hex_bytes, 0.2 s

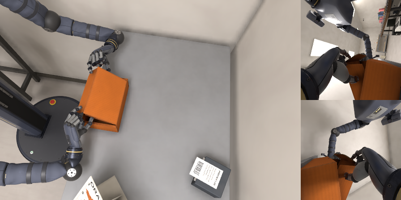R -247 800 296, 51 16 85, -59 -65 48, 32, tips 15 15 124, 15 81 125, 7 44 71, -10 40 63, -22 39 57. L -210 800 500, 11 24 -97, 72 65 24, 48, tips 15 -4 124, 15 -90 125, 6 -43 74, -10 -40 66, -21 -39 60. Base. Camera 1732, 2 91 41, 100 -2 0

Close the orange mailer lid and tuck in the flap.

800800800800800800AC58008008008008008008008008008017FD81A7F980080D80080080080080080083C800800800800800800800800800800800800800800800800800800
